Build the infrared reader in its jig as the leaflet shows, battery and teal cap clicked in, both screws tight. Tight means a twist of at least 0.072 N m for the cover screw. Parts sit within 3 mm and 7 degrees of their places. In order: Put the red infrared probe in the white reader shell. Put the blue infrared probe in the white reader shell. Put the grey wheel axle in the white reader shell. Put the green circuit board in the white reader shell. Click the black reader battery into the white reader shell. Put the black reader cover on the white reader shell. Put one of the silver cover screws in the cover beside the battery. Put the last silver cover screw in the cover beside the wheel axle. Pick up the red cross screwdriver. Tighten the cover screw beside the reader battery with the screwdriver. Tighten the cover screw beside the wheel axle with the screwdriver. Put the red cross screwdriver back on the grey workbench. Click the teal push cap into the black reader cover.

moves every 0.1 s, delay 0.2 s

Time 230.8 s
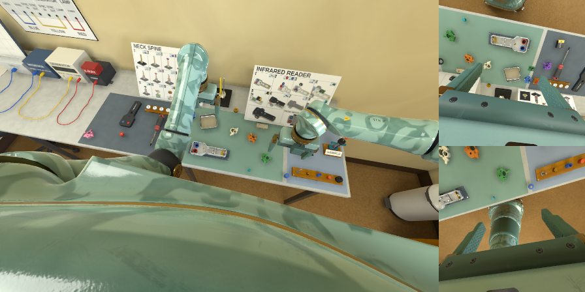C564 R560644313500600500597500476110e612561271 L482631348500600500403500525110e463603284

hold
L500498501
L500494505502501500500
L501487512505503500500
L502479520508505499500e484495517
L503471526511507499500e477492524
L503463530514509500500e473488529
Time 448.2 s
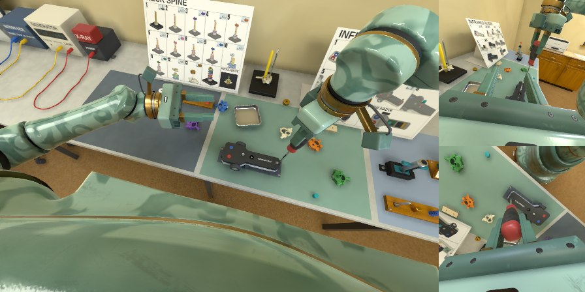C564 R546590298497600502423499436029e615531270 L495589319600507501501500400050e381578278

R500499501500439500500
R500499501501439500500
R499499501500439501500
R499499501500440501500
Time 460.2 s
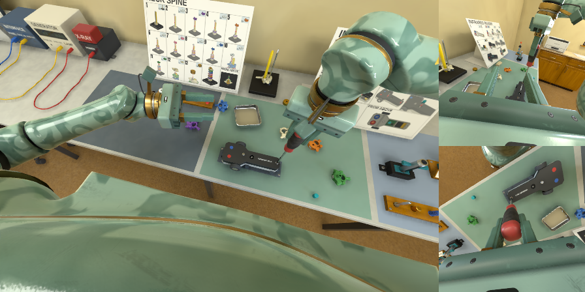C564 R546592300502600501418501558029e612540273 L495589319600507501501501400050e381578278

R500503502502563500500
R499503502502562500500e496525498
R499503501503563500500e498521497
R499503501503563501500
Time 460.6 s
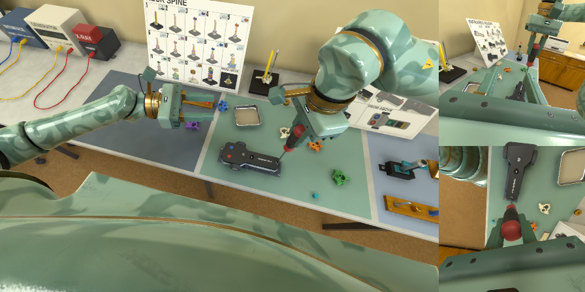C564 R545592300504600499494502600029e610547274 L495589319600507501501501400050e381578278

R499503502502563501500
R499503502502559501500
R499503502502538501500
R499503501502515501500
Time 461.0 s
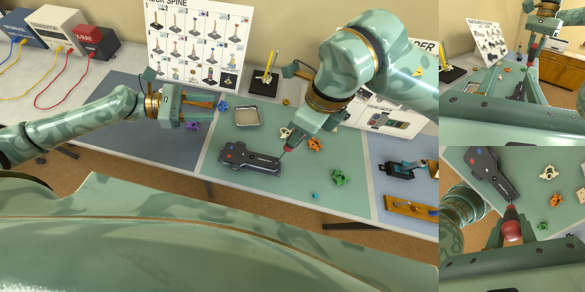C564 R545592300503600497574500567029e609554274 L495589319600507501501500400050e381578278

hold
hold
R499498501501493501500
R499494501501482501500
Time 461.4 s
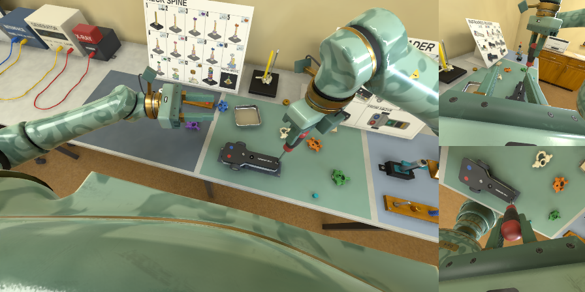C564 R545592300503600497587499548029e608557273 L495589319600507501501501400050e381578278

R498494500501464502500
R498497498500449501500
R499498497500441500500
R500498497500440500500
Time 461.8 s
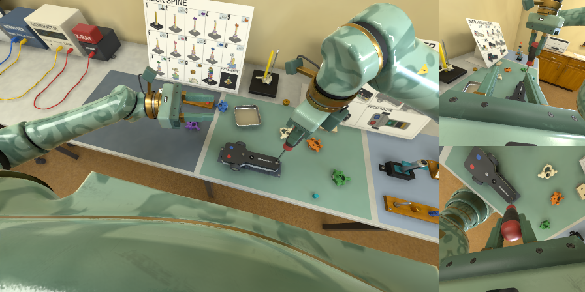C564 R545591300502600498564500577029e609554273 L495589319600507501501500400050e381578278

R500499497500440500500
R501499497500439500500
R501499497500440501500
R501499498500440501500
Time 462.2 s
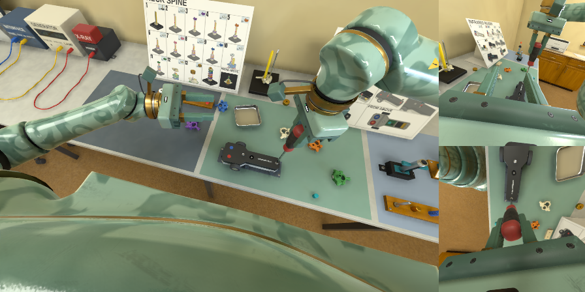C564 R544591298503600501482500598029e610546274 L495589319600507501501500400050e381578278

R502499498500440500500
R502499499500439500500
R502499499500440500500
R503499499500439501500
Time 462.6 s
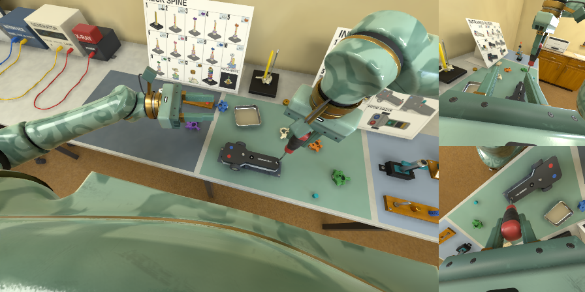C564 R545591298501600503413500549029e613539272 L495589319600507501501500400050e381578278

R503499500500440501500
R502499501500440500500
R502498501500440500500
R502498501500439501500
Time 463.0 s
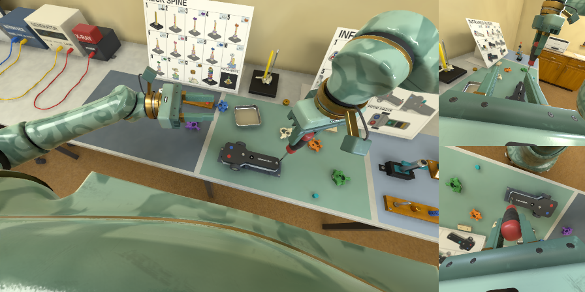C564 R546591298499600502407500465029e614533271 L495589319600507501501500400050e381578278

R502499502500439501500
R501499502500440500500
R500499502500439500500
R499499502500439500500
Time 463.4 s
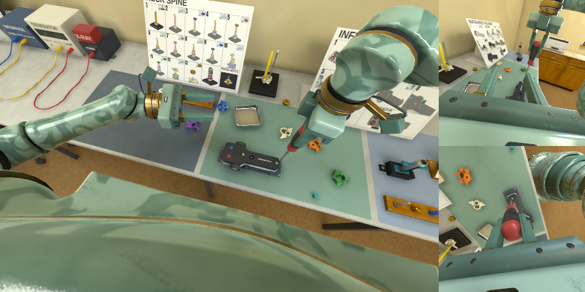C564 R547590299497600501468500405029e615528270 L495589319600507501501500400050e381578278

R499499502500439501500
R499499502500440501500
R498499501500440501500
R498499501500439500500
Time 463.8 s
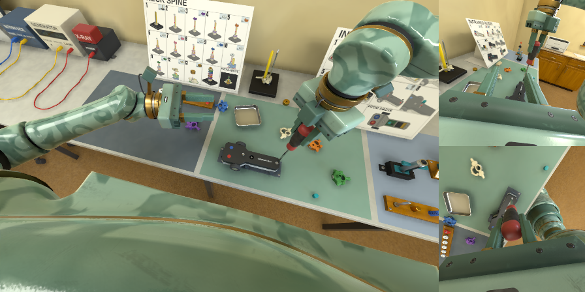C564 R547590300497600498552500415029e613523271 L495589319600507501501500400050e381578278

R498499501501439500500
R498499500500439500500
R497499499500439500500
R497499499500443500500
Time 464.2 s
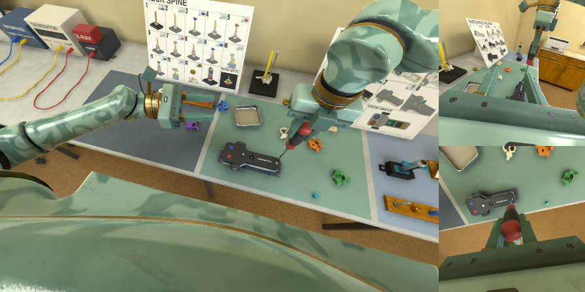C564 R546590300500600498599500486029e611519272 L495589319600507501501500400050e381578278

R498499499500464500500
R500499499500486500500
hold
hold
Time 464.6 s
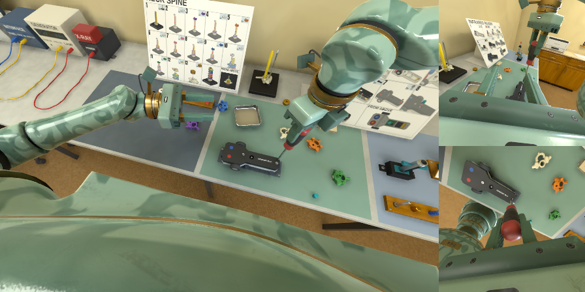C564 R545590300502600498587500549029e608515273 L495589319600507501501500400050e381578278

R501501497
R502503495501500501500
R502506496
R501508498501503500500
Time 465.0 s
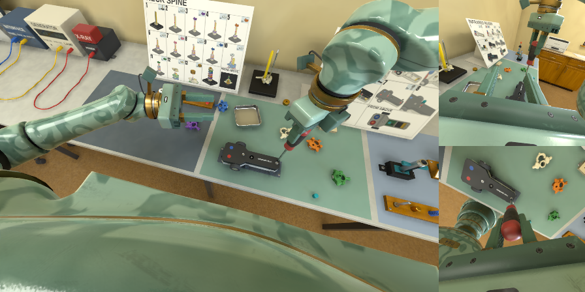C564 R545591299502600498587500550029e608515273 L495589319600507501501500400050e381578278

R500506499500520500500
R499503499500537500500
R500503500500546500500
R500503500500546501500
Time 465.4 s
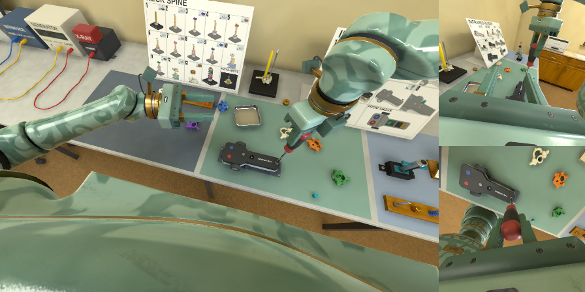C564 R546592299501600499594499533029e609517273 L495589319600507501501501400050e381578278

R500503500500530501500
hold
hold
hold
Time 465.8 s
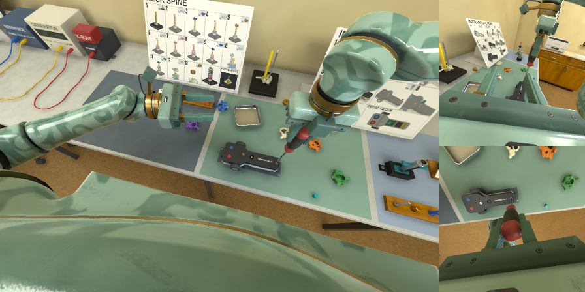C564 R546592299500600499598499482029e610519273 L495589319600507501501500400050e381578278

R500503500500515501500
R499503500500529501500
R499503500500536500500
R499503500500534500500
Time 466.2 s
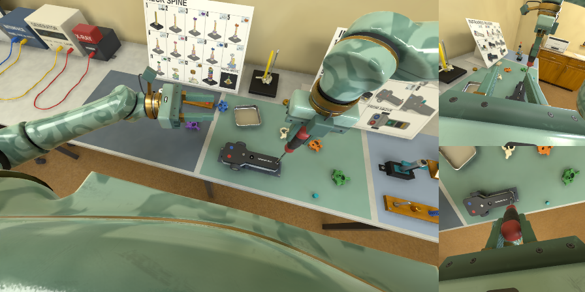C564 R546592299500600498595499469029e611520273 L495589319600507501501500400050e381578278

R500503500500522501500
hold
hold
hold
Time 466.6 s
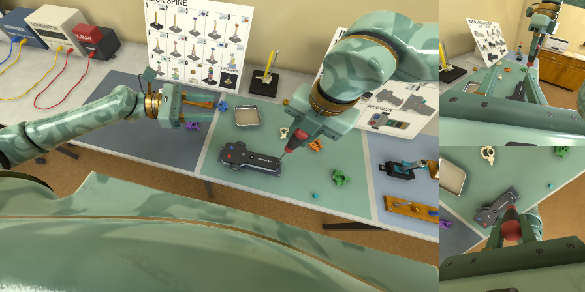C564 R546592299500600498576499436029e611522273 L495589319600507501501500400050e381578278

R499503500500518500500
R499503500500532500500
R500503500501525501500
R500503500501511501500
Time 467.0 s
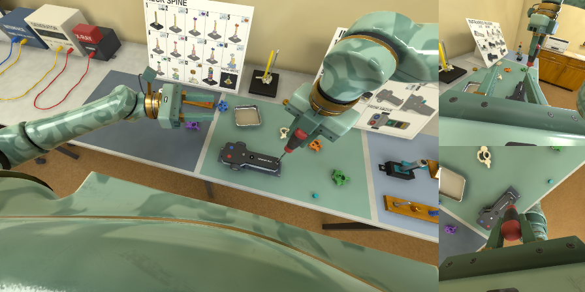C564 R545592299500600498565499424029e611523273 L495589319600507501501500400050e381578278

hold
hold
R500503501500518501500
R500503501500533501500
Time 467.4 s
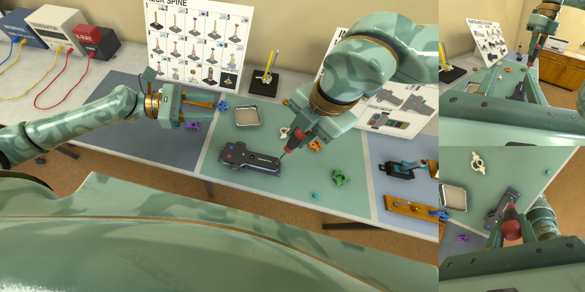C564 R545592299500600499553499415029e612524272 L495589319600507501501501400050e381578278

R500503500501527501500
R500503500
hold
hold
